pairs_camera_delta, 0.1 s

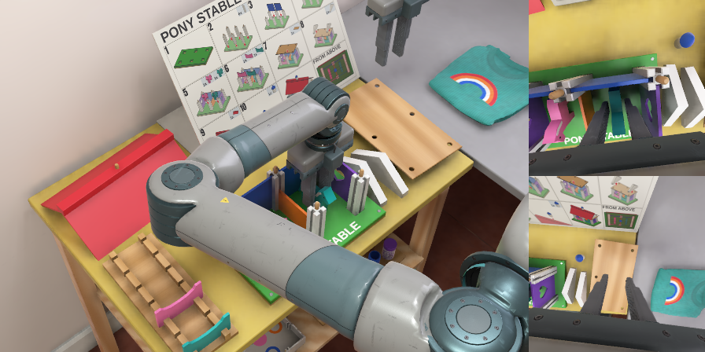R 259 -253 1486, 1 63 78, 79 -47 38, 37. L 104 38 1429, 0 63 77, 75 -51 42, 33. Base. Camera 1908, 0 -63 -78

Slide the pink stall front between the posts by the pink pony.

R: position x=+0 y=+0 z=+0 grip=+1 | L: position x=+0 y=-12 z=-15 rotation rx=+0.1 ry=+0.0 rz=+0.0 | base forward=+0 left=+0 turn_left=+0.0
